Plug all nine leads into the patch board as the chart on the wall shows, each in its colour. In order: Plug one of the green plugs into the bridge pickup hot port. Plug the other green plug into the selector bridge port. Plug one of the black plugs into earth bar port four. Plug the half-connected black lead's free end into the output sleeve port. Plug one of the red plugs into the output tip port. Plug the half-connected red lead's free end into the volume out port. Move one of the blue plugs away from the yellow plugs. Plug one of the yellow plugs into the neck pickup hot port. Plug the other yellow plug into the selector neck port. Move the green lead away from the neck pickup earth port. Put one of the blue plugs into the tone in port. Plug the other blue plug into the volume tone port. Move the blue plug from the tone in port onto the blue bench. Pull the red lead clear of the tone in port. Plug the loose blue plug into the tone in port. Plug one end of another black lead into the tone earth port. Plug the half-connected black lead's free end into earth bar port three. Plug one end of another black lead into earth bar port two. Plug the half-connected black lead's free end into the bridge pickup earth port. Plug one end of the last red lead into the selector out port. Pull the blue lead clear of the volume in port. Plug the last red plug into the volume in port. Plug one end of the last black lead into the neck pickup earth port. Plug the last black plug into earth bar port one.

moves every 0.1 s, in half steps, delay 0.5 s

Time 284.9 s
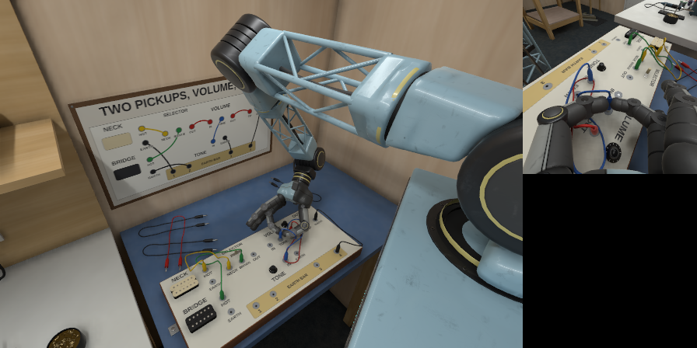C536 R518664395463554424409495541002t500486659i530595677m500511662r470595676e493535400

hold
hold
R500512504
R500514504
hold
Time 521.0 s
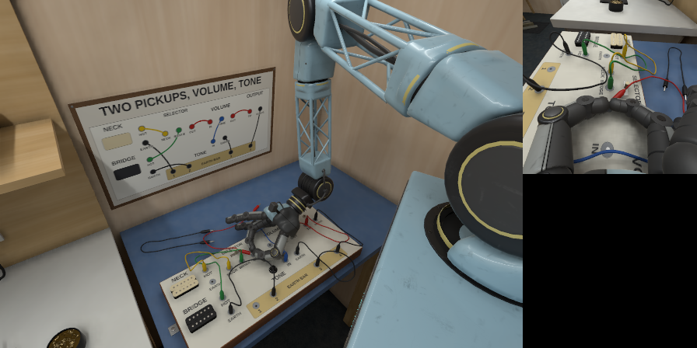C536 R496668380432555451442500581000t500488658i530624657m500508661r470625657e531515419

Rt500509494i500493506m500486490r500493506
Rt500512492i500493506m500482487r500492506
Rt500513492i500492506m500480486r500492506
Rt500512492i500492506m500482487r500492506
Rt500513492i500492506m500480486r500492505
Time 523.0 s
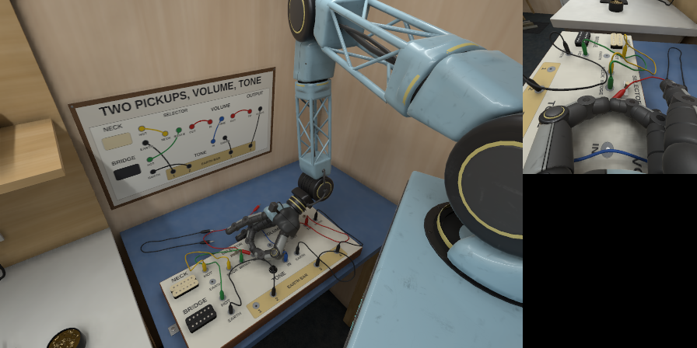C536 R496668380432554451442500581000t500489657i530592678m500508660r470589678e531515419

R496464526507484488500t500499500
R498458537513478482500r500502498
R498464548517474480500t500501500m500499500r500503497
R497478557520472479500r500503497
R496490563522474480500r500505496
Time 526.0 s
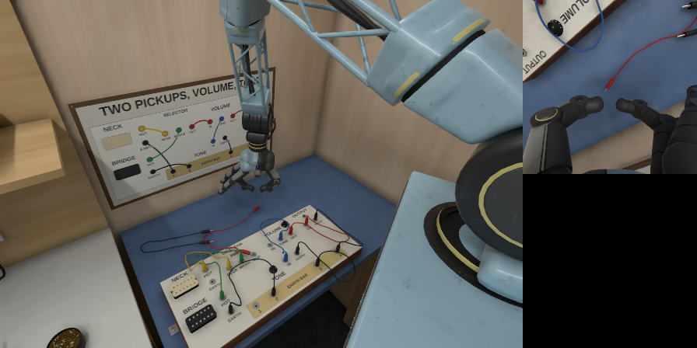C536 R499657440500600500400500504018t500478658i530624657m500520660r470625657e494486385

R495552497500536500500
R497556498500536500500
R498556496502534501500e484550507
R497546498502522501500e490540508
R498532499
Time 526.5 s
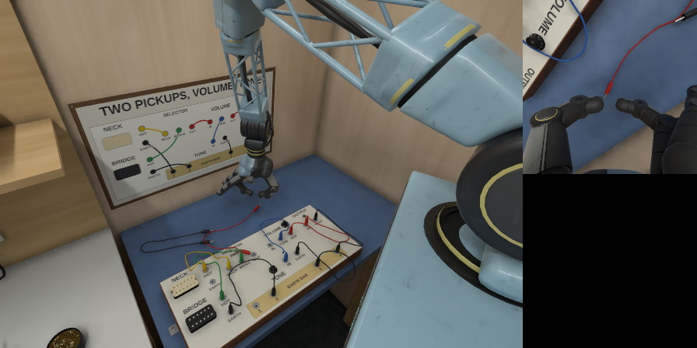C536 R498665439500600499404500529018t500478658i530624657m500520660r470625657e490494386

R500520500
R503514499
R500506500
hold
hold
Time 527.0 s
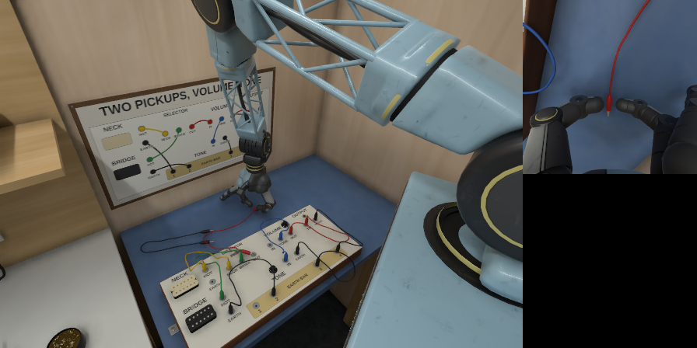C536 R497678438500600500415500553018t500478658i530624657m500520660r470625657e487506388

Rt500503500m500497500
R500504500t500504500m500495500
Rt500504500
Rt500504501m500496501
Rm500496501
Rt500503501m500496501
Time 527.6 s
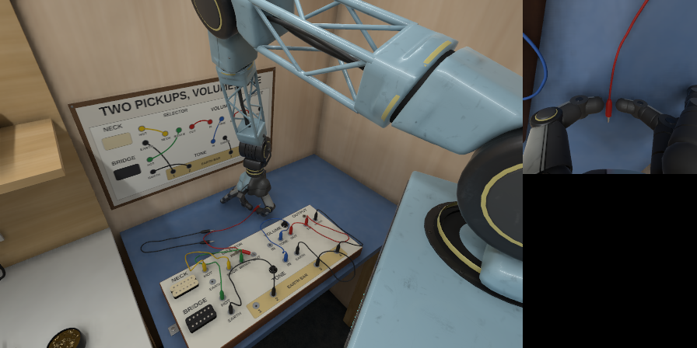C536 R497680438500600500415500553018t500478658i530624657m500519660r470625657e487507389

Rt500499500m500499500
Rt500504497i500497502m500491495r500497503
Rt500511493i500493506m500481488r500493506
Rt500517490i500492506m500474482r500493506
Rt500514492i500492506m500479486r500492506
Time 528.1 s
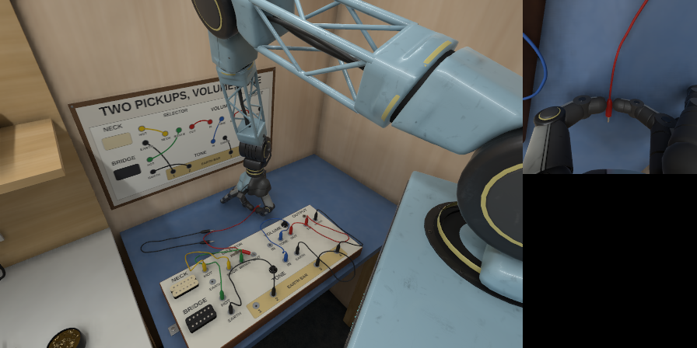C536 R497680438500600500415500553006t500483658i530624657m500513660r470625657e487507389

R500504500t500513493i500492506m500480488r500492506
Rt500513493i500492506m500479487r500492506
Rt500514493m500478486r500492506
R501506498t500514492i500492505m500478485r500492506
hold
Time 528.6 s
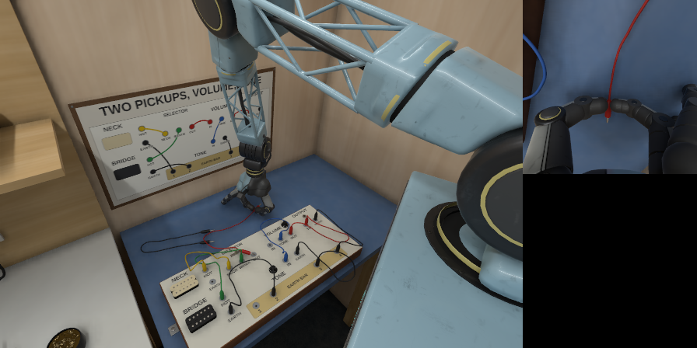C536 R497680438499600500415499553002t500485656i530618662m500510659r470619662e488507390

Rt500515491i500492505m500476483r500492505
hold
Ri500492505m500475482r500492505
hold
hold
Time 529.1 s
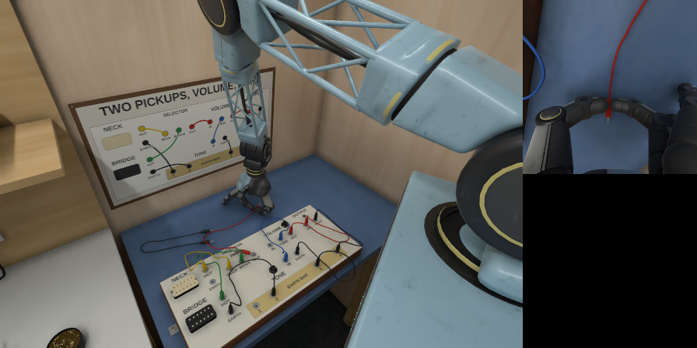C536 R497680438498600501415498553002t500485657i530615665m500510659r470615665e489506391

R505502496t500516490i500492505r500492505
R505496496
R502486497i500492505r500492505
R502478497i500492505r500492505
R501468498t500515491i500493504m500476483r500492505
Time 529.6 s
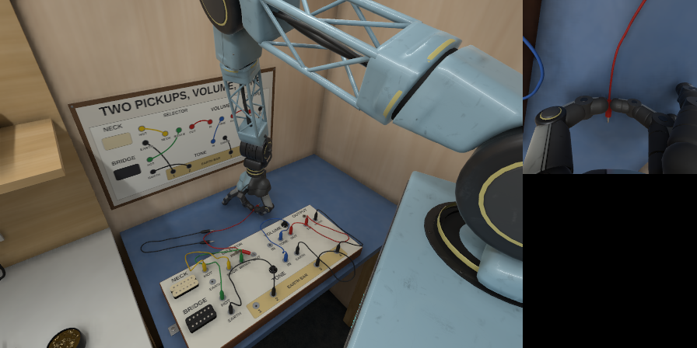C536 R496680439498600501415497553002t500485657i530613666m500510659r470614666e490505391

R501470498t500511493i500492504m500480487r500492504
Rt500508496i500491504m500485491r500491504
Rt500506497i500493504m500488493r500492504
Ri500495503r500494503
Rr500498501
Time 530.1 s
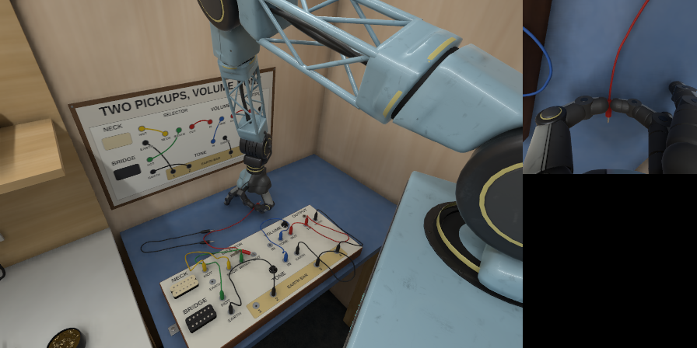C536 R497676438499600500415499553001t500486657i530603672m500511659r470603672e488502388

R500498500i500499500
hold
hold
hold
hold
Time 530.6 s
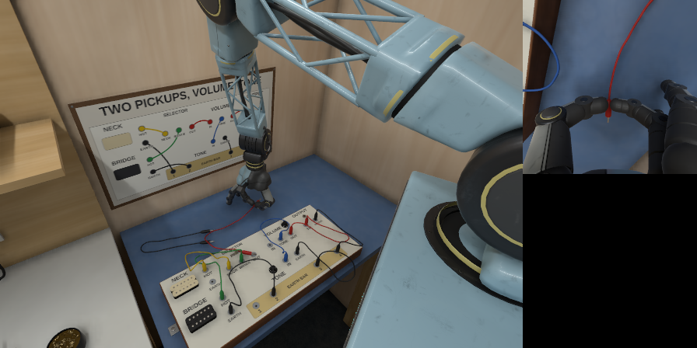C536 R497674438500600500415500553002t500485657i530593677m500510659r470593677e488501387

hold
Rt500507496i500501500r500501499
hold
hold
hold
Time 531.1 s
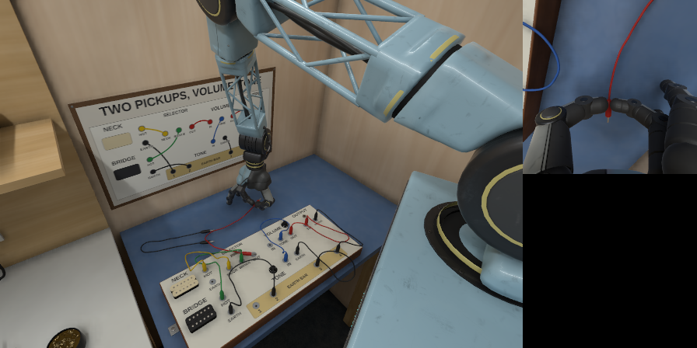C536 R497674438500600500415500553002t500485657i530593677m500510659r470593677e488501387

hold
hold
hold
hold
R500484500
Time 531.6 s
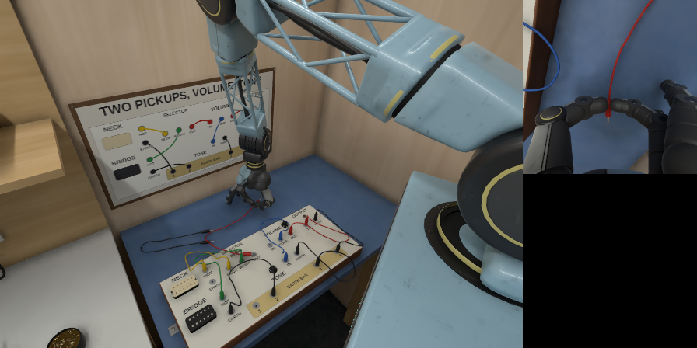C536 R497674438500600500415500553002t500485657i530594676m500510659r470594676e488501387

R500464500e494474480
R501442498
R500428496497502501500
R501412494493502503500t500508495m500487492
R503402488490502505500t500509494i500501500m500485490e513428468
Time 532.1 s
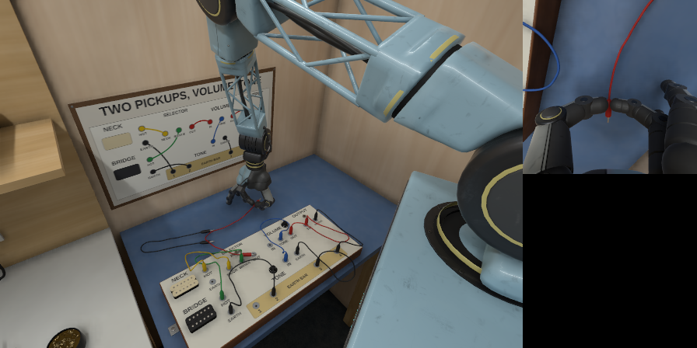C536 R497673438500600500415500553002t500485657i530594677m500510659r470594676e488500387

R504396482490504505500t500511493m500482488e516424463
R503398473490504505500t500513492m500479486e520424461
R505400470490504505500t500515491m500477484e524424458
R507398466490504505500t500516489m500475481e526426458
R506398464487504506500e529426457
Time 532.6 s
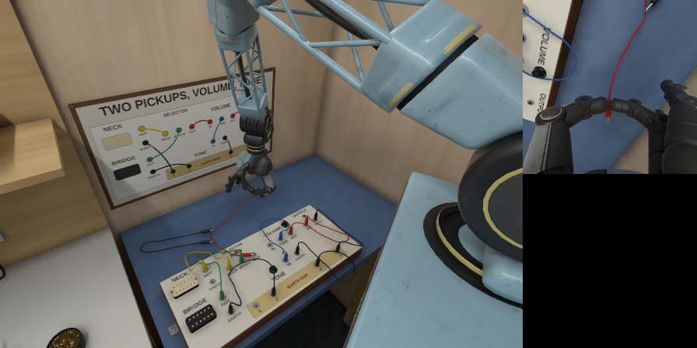C536 R497653437497600497416499554002t500485657i530594676m500510659r470594676e489485379

R504398463487504506500i500499500e532430456
R505400465489504507500e534432453
R505400465490502505500
R505398465490502505500
R505398465487504506500
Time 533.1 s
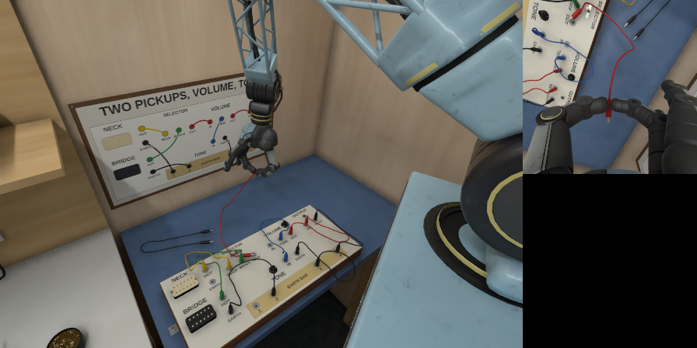C536 R498626428492599489418499557001t500486657i530595676m500511659r470594676e496464368

R505400465487504506500
R506400464489504507500e545444450
R504400463489504507500e547446447
R503398464489502507500e553450448
R507398466490502505500e557452451
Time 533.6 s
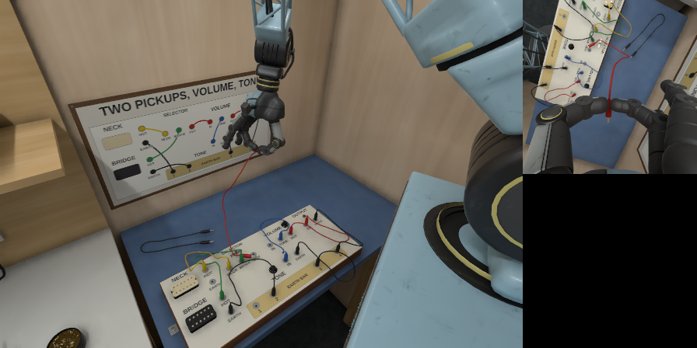C536 R499600419485597481420499559001t500486657i530594677m500511659r470594676e508446355

R507400466489504507500e558456452
R504410467489504507500
R503424473489502507500
R503440480489502507500
R503456488489504507500
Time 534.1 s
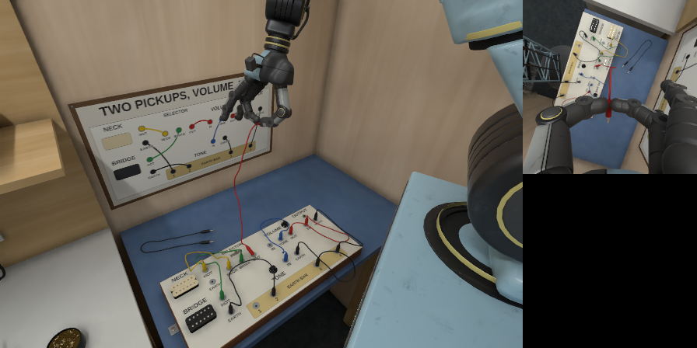C536 R501574410478594474421499562001t500486657i530594676m500511659r470594676e522431341

R503476492
R499492497
Rt500513492i500499500m500478485r500499501
Rt500509494i500495502m500483489r500495502
Rt500506496m500488493
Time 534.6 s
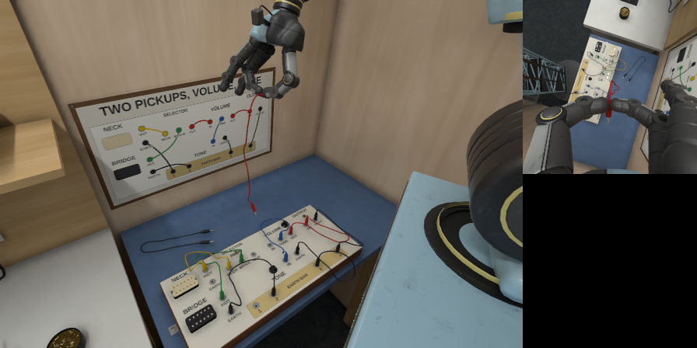C536 R502556403472590468423499564001t500486657i530594676m500511659r470594676e533425334

R501500503i500499501r500498501
R501500522495500504500i500502499r500502499
R502502542491502506500
R504502554491504506500t500507496i500503499m500487492r500503499
R504502554490504508500i500502499m500488493
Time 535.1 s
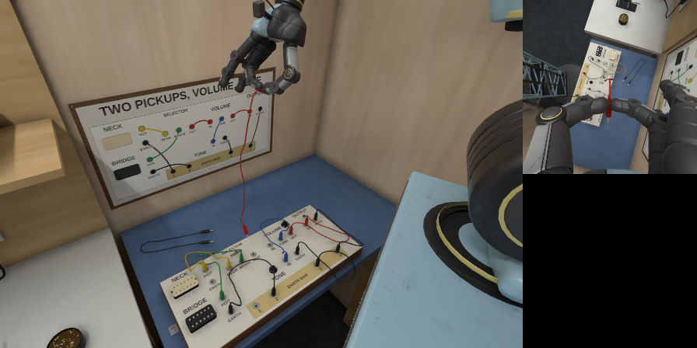C536 R501554403471589466424500565001t500486657i530591677m500510659r470592677e534424334

R505500548492504509500m500489493
R504500554492504509500m500487492
R504500573492504509500m500488493e477540568
R505502590492504509500m500487492e475552581
R506504600490504508500t500509494i500501500m500484490e482558590
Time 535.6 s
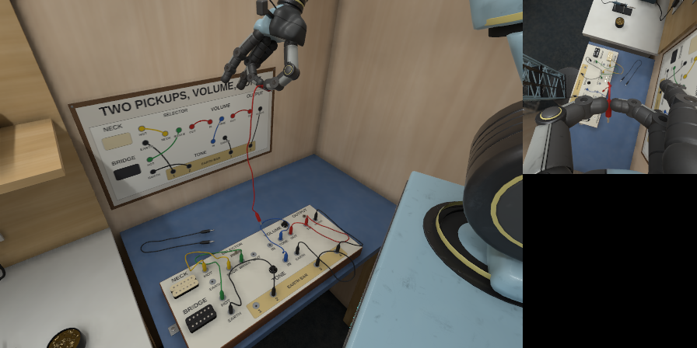C536 R502554411467586462425501566002t500485657i530594677m500510659r470593677e530428341

R506502600492504509500t500511493m500482488e492560589
R505500583492504509500t500513492m500479486
R506502563492506509500t500514491m500477484
R504502550492506509500t500516489m500474481
R504504550492506509500
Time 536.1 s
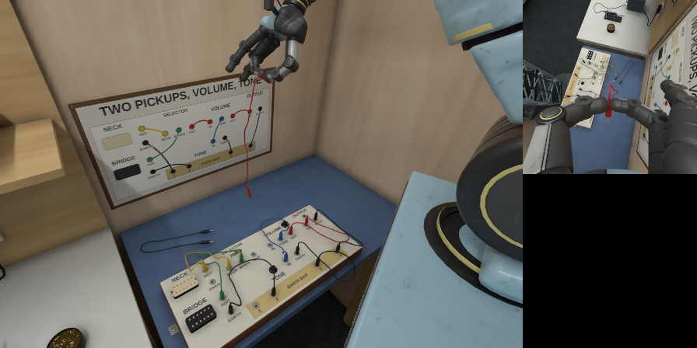C536 R503554430460581457427500568002t500485657i530594676m500510659r470594677e525437358

R503518552493504507500t500515491i500499500m500476483
R503538549494504510500
R500560531494504510500t500516490m500474481
R503576511492506509500e499548544
R501592498492506509500e495552542
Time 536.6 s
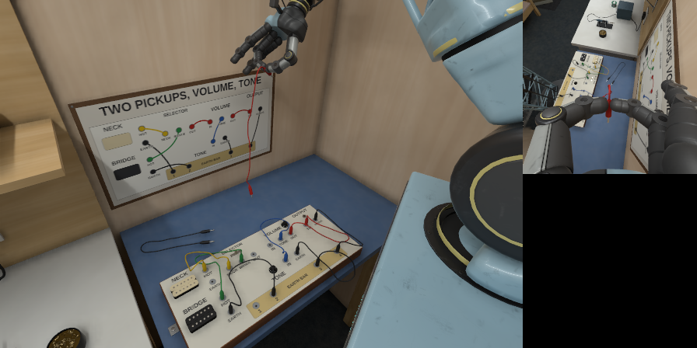C536 R504555450452573452430501571001t500486657i530595676m500510659r470594677e525453380

R500604493494504510500t500514491m500476483e497556543
R498604485495504508500t500511493i500497501m500481487r500497501e497552538
R497596470493504507500t500510494i500498501m500483489r500498501e496544528
R495586452493504507500t500511493i500500501m500480487r500499500e493534519
R491578435493504507500t500513491i500501500m500478484r500501500
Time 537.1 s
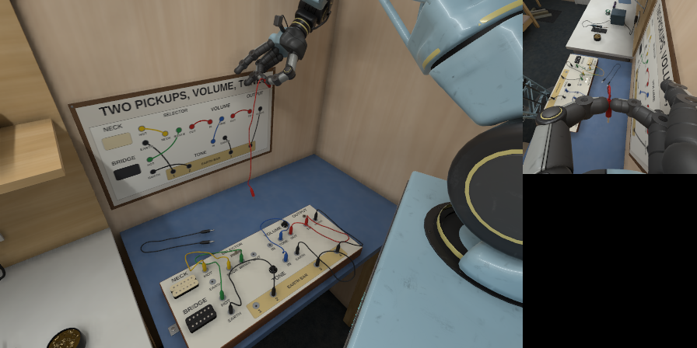C536 R504570456445566449432500574001t500486657i530594676m500510660r470594677e526466393

R488570424495506508500t500515490i500501499m500475482r500502499
R488564413493504507500i500501499m500474481
R489560408493504507500e486512500
R485560406493504507500e482518503
R484562408493504507500e482524506
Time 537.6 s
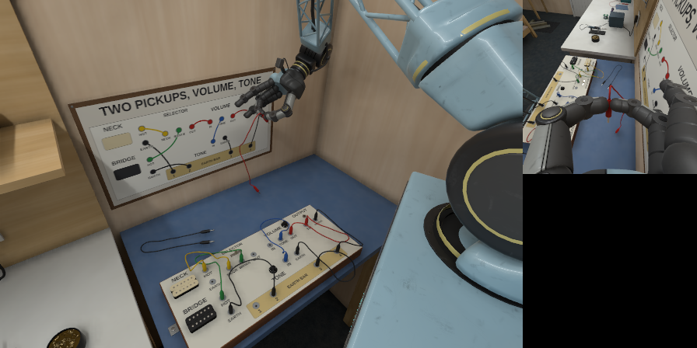C536 R503593449439558446434500575001t500486657i530593677m500510660r470592677e525476400

R487562407492502509500
R487562407494502510500
R487562407495504508500
R486564409493504507500e485546517
R487566412493502507500e483558520
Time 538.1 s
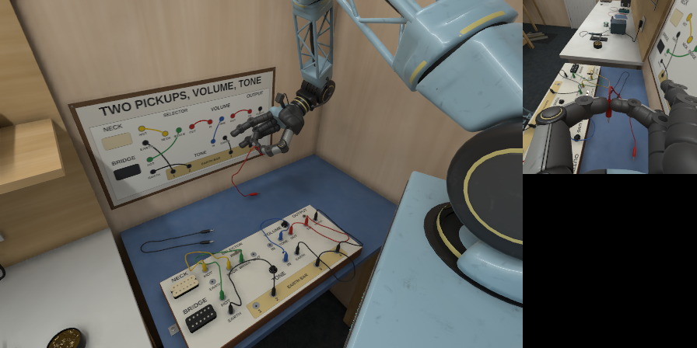C536 R499611423432549446438500578001t500486657i530594676m500510660r470594676e521481401

R488572417493502507500e488568523
R489576423493502507500e493576526
R492584429496502507500e493582526
R491586438498502503500e491584522
R492582448e488580516
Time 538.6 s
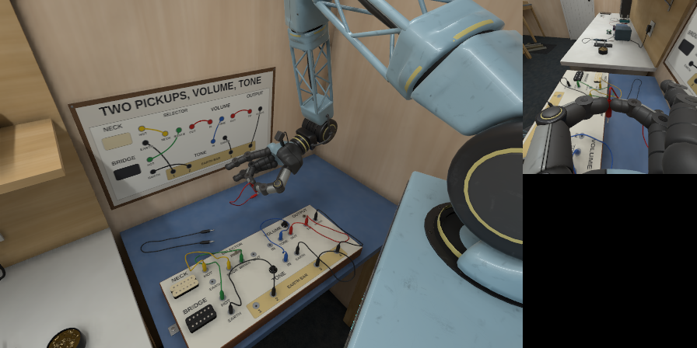C536 R495628399426540445440500580001t500486657i530594676m500510660r470594676e519492406

R494570461e491568511
R495556474e491554506
R498542485e497540505
R500524493e494522501
Rt500513492i500499501m500478484r500499501
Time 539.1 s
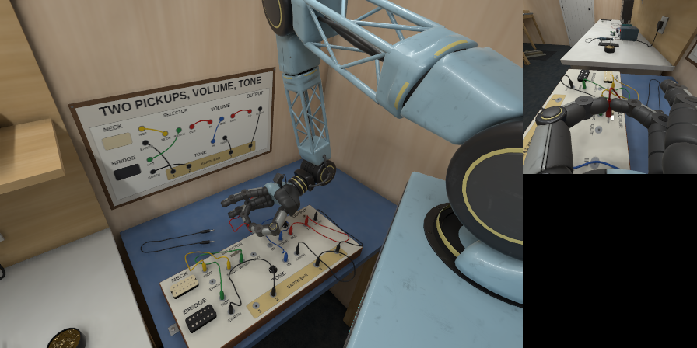C536 R493649382424534445441500581001t500486657i530594676m500510660r470594676e517514412

Rt500509494i500495502m500483488r500495502
Rt500506496m500488492
Rt500506497i500499500r500499500
Ri500502499r500502499
hold
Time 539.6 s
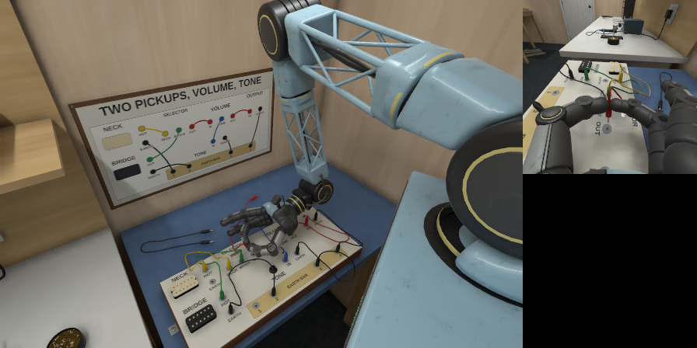C536 R492658378424534445441500581001t500486657i530594676m500510660r470594676e516523413

Ri500503499r500503499
hold
hold
hold
hold
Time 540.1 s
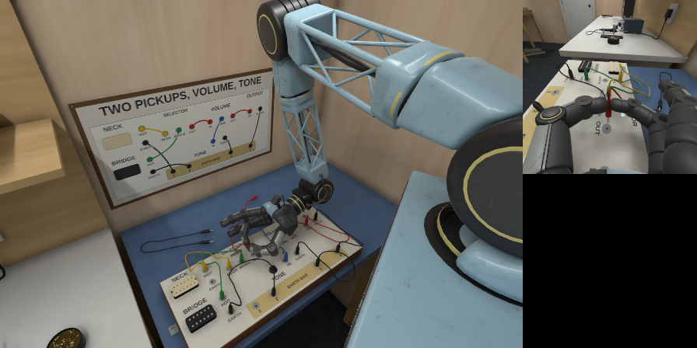C536 R492658378424534445441500581002t500485657i530591677m500510660r470592677e515523413

hold
hold
hold
hold
hold
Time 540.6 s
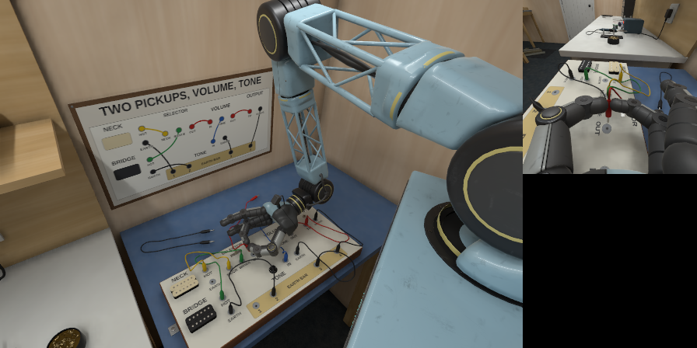C536 R492658378424534445441500581002t500485657i530594677m500510659r470594677e515523413

hold
hold
hold
hold
hold
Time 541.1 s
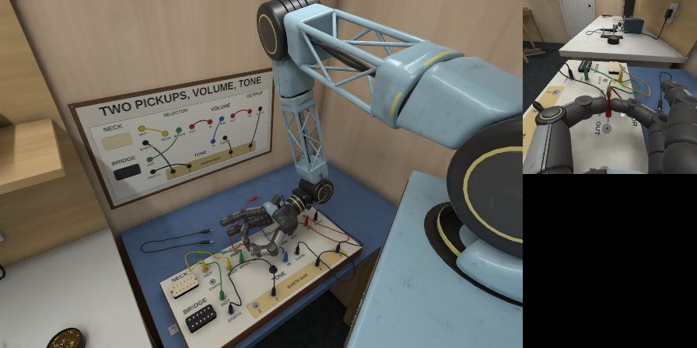C536 R492658378424534445441500581002t500485657i530594677m500510659r470594677e515523413

R508508503
R513516506
R510518504
R500516500
R497510498
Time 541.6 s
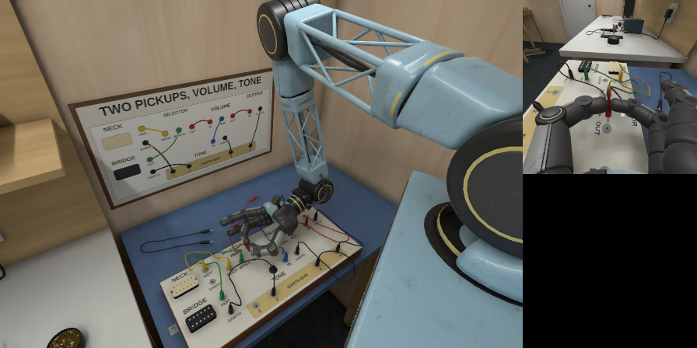C536 R492658378424534445441500581002t500485657i530594677m500510659r470594677e515523413

R498506499
Rt500510495i500501500m500484491r500501500
Rt500512493m500481488
Rt500514492m500479486
Rt500516491m500476484
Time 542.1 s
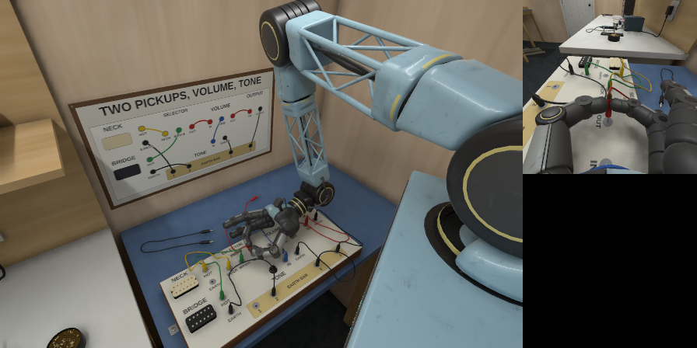C536 R494662378424535445442500581002t500485657i530594677m500510659r470594677e517526414

Rt500517489m500473481
R503502502t500518489m500472480
R507500504t500518488m500471479
R509500508500500500500
R514498511504500493500
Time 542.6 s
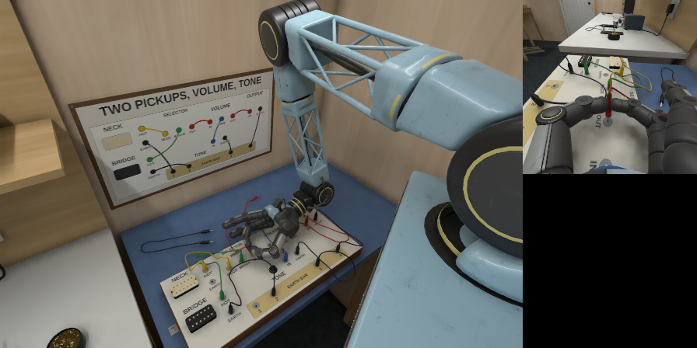C536 R494662378424535445442500581001t500486658i530595677m500511660r470595676e516526414

R516498512510500487500
R514500511513500482500
R511504509514500481500e468460475
R507506504514500481500t500519487m500470477e463464472
R503506502510500485500
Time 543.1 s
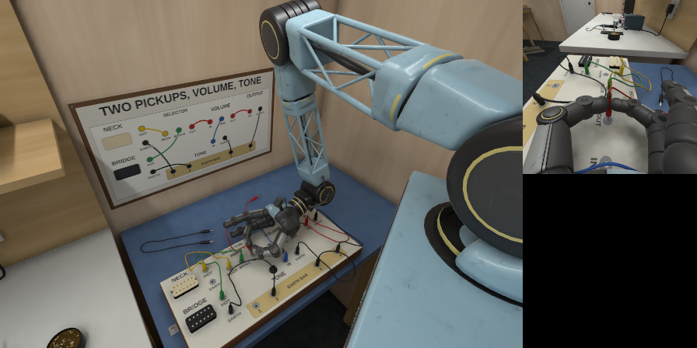C536 R495662379425537446441500581001t500486658i530595677m500510661r470595676e516524414

R503504502505500492500
hold
hold
hold
R500504500
